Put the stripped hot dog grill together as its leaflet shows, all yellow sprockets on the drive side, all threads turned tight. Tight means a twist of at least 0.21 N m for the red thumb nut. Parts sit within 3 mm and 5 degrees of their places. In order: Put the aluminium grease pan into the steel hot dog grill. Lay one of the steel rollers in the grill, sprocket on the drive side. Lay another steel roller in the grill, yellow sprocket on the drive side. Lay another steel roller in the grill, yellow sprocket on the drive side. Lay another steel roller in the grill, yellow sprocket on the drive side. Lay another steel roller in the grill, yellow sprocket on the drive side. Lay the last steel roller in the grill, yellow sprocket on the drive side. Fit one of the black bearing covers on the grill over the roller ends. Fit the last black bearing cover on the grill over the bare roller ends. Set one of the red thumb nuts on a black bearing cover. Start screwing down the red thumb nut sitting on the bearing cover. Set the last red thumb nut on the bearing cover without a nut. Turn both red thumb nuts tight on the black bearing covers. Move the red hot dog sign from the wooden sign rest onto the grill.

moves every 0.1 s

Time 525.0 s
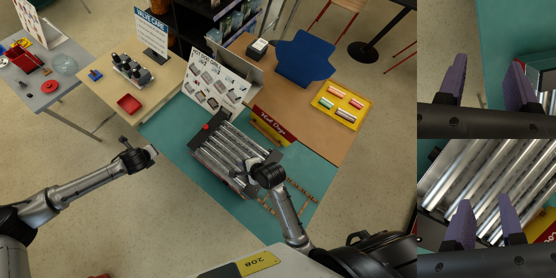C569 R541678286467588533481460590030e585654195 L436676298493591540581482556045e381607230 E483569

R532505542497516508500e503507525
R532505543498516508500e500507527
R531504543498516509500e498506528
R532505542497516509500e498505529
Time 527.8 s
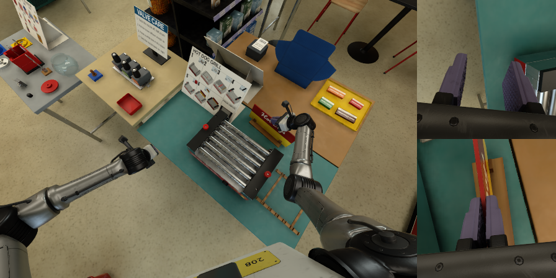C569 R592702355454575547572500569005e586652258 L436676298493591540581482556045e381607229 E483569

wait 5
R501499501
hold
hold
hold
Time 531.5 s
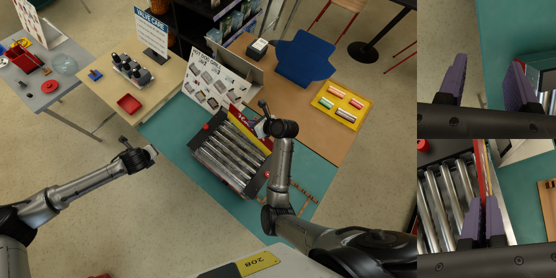C569 R551669333457575549575500566005e564660233 L436676298493591540581482556045e381606229 E483569

R505501505500494500500
R506498507500493500500
R507499507500493500500
R505500506500493500500
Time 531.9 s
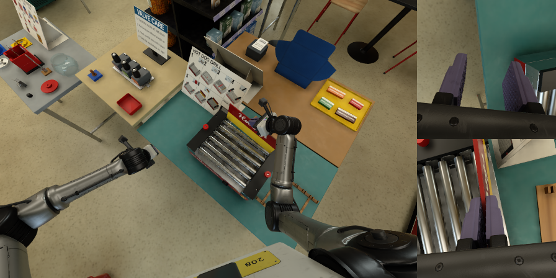C569 R552669335453575546569500572005e569659237 L436676299493591540581482556045e381606229 E483569

R505500506500493500500
R503502504
R502506501
R500508499
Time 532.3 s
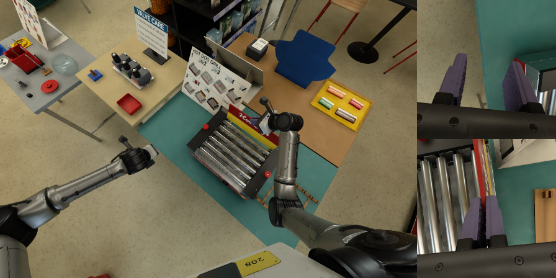C569 R554670337449575542564500577005e571659239 L436676299493591540581482556045e381606229 E483569

R500508500
hold
R500501500
hold
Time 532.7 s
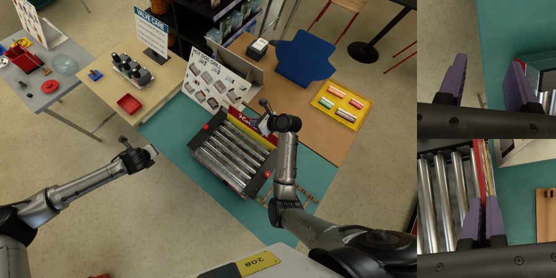C569 R554673337450575542564500577005e571659239 L436676298493591540581482556045e381606229 E483569

hold
R500508500
R500517500
R500521500
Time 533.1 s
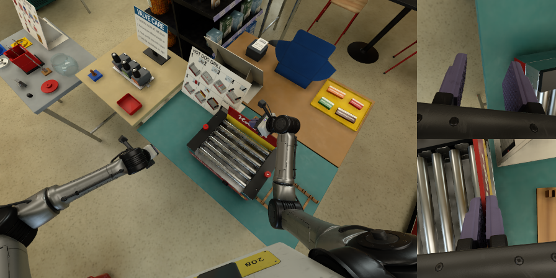C569 R554675337450575542564500577005e571659238 L436676299493591540581482556045e381607229 E483569

R501519500
R501514500
R500509500
R500504500
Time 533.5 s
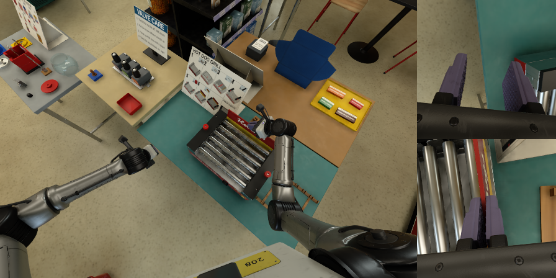C569 R554683337449575542564500577005e571659237 L436676298493591540581482556045e381606230 E483569

hold
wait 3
R500501500500500500525
hold
hold
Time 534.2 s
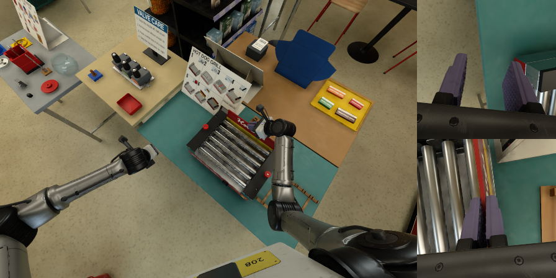C569 R554683337449575542564500577005e571659237 L436676298493591540581482556045e381606229 E483569

hold
hold
hold
R500496500500500500520
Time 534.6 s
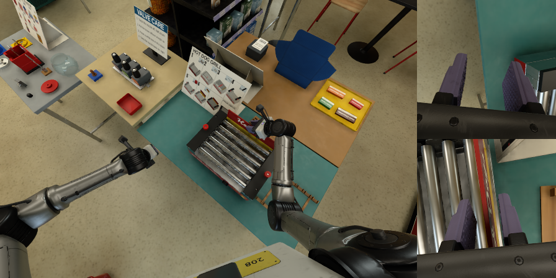C569 R554683337449575542564500577030e571659237 L436676298493591540581482556045e381606229 E483569

R500479497
R501462492e506499500
R503462477
R504473462
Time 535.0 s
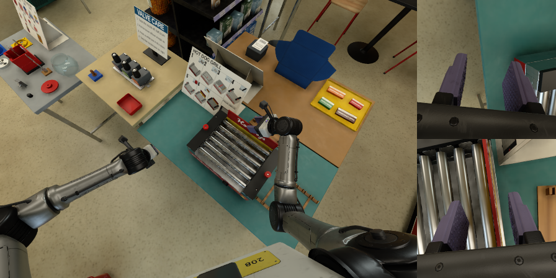C569 R555671333450575542564500577050e572660234 L436676299493591540581482556045e381607229 E483569

R503481451
R503483451
R504483451
R505485454
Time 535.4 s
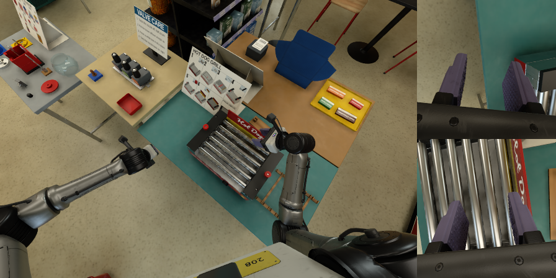C569 R556663312450575542564500577050e573660217 L436676299493591540581482556045e381607229 E483569

R503491470
R500497489
hold
hold
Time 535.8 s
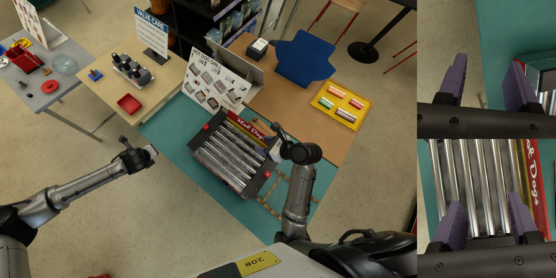C569 R557661305450575542564500577050e573659211 L436676299493591540581482556045e381607229 E483569

hold
hold
hold
hold
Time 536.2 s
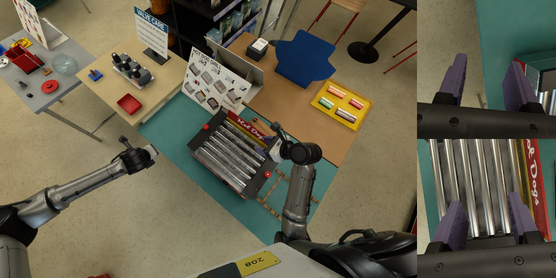C569 R557661305449575542564500577050e573659211 L436676298493591540581482556045e381607229 E483569

hold
hold
hold
hold
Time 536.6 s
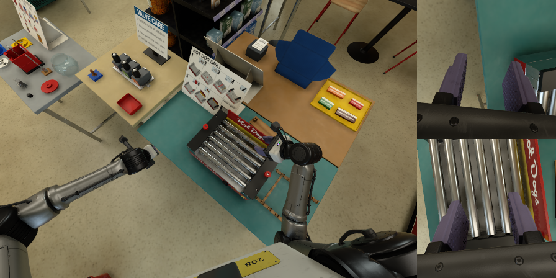C569 R557661305449575542564500577050e573659211 L436676298493591540581482556045e381607229 E483569

done
